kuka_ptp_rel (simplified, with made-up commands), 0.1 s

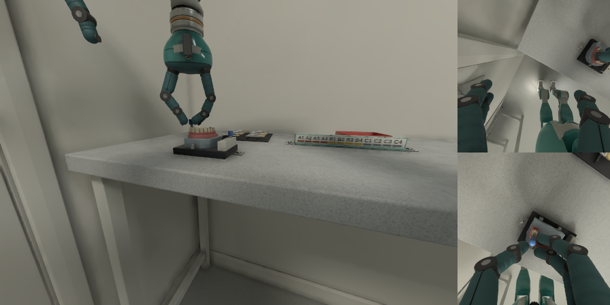R joints 138 36 -93 80 115 -82 154, 519 33 73, 0 1 -100, 10 -100 -1, 10, tips 0 -16 145, 12 13 147, -12 7 144. L joints 163 -16 111 106 61 99 -146, 451 231 193, 0 0 -100, 0 -100 0, 126, tips 0 75 145, 12 -74 147, -12 -74 147. Torso joints 367. Base. Camera 186 -10 80, 96 -10 -24, -11 -99 0

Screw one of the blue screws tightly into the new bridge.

R: PTP_REL {A1 -0.20, A2 0.22, A3 0.62, A4 0.47, A5 -0.73, A6 -0.17, A7 -12.51}
R: GRIP(12.5)
R: SET_middle({middle_x 0.0, middle_y 1.5, middle_z -0.4})
L: PTP_REL {A1 0.10, A2 0.03, A3 -0.06, A4 0.02, A5 -0.07, A6 0.04, A7 -0.05}
